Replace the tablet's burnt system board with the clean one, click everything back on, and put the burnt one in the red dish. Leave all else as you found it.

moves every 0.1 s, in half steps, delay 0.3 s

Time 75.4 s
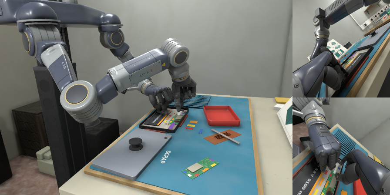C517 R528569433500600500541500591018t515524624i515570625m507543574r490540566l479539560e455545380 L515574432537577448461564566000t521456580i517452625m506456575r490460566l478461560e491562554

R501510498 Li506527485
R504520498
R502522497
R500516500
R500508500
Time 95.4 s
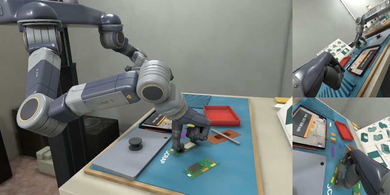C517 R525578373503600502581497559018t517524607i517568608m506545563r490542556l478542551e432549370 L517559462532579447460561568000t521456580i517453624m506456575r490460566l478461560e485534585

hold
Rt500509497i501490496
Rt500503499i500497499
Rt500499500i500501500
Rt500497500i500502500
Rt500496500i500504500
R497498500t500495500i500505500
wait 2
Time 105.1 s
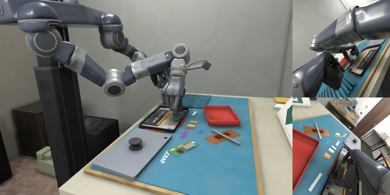C517 R525573424498600496461496408018t517524607i517568608m506546563r490543556l478542551e463549461 L517559462532579447459561568000t521456580i517453624m506456575r490460566l478461560e485534585

R497506498
R495516496500504500500e496498505
R494518498e497496510
R497512500e499496509
R500508497e500496507
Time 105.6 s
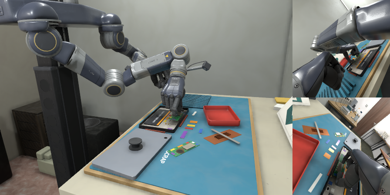C517 R525575423499600497460496408018t517524607i517568608m506546563r490543556l478542551e463549461 L517559462532579447460562568000t521456580i517453624m506456575r490460566l478461560e485534585

Re503492507
R500502493
R502500494e504492505
Re502490511
R498500499
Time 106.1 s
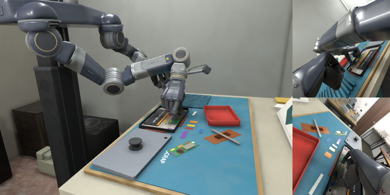C517 R525577423498600497459497409018t516524607i517568608m506546563r490543556l478542551e462548463 L517559462532579447460562568000t521456580i517453624m506456575r490460566l478461560e485534585

R497500500
hold
hold
Rt501512495i502488495
Rt501505498i501495498
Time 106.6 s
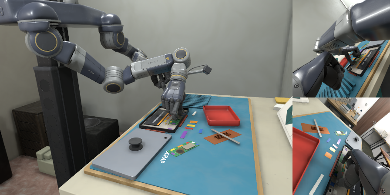C517 R525577423499600497459497409018t516524607i517569608m506546563r490543556l478542551e462547465 L517559462532579447459561568000t521456580i517453624m506456575r490460566l478461560e485534585

Rt500499500i500501500
Rt500498500i500502500
Rt499496500i499503500
Rt499495500i499505500
hold
Rt500497500
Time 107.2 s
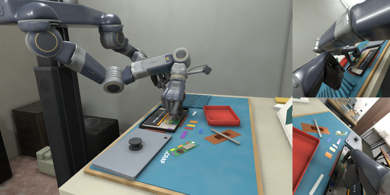C517 R525577423498600497459496409020t516523606i517570608m506546563r490543556l478542551e462547465 L517559462532579447460562568000t521456580i517453624m506456575r490460566l478461560e485534585

hold
R498492499e503488507
R498484499e503482512
R498476499t500501500m500499504r500499504l500498503e504480515
R497472500t500502500m500498507l500499503e507476517
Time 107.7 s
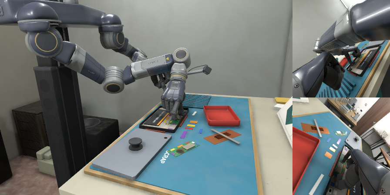C517 R525577423498600497459496409027t516518606i516574608m506546563r490543556l478542551e462547465 L517559462532579447460562568000t521456580i517453624m506456575r490460566l478461560e485534585

R497478500i500500499m500498507r500498507l501498506e505480514
Rm500500506l500499503
R497498498m500500504r500501503l500500503
Rt501500500m500500503r500500502l500500502
Rr500500502
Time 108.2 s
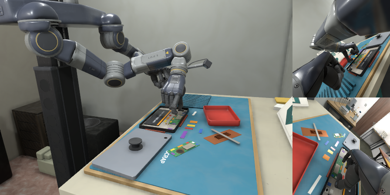C517 R525572423498600497459497409024t516519606i516574608m506543570r490541562l478540556e463541469 L517559462532579447460562568000t521456580i517453624m506456575r490460566l478461560e485534585

Rm500500501r500499502
Rl501500501
R497498498
hold
Rl500499501
R498500499
hold
Ri500500501
Rt500497506i499505508
Rt501489514i498515515
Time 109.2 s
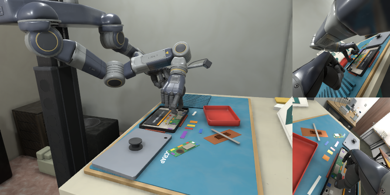C517 R525572423498600497459496409024t517520606i516574607m506544574r490540566l478539560e463541469 L517559462532579447460562568000t521456580i517453624m506456575r490460566l478461560e485534585

Rt500478516i499525514
Rt500473510i500524507
Rt500480503
Rt498490499
hold
hold
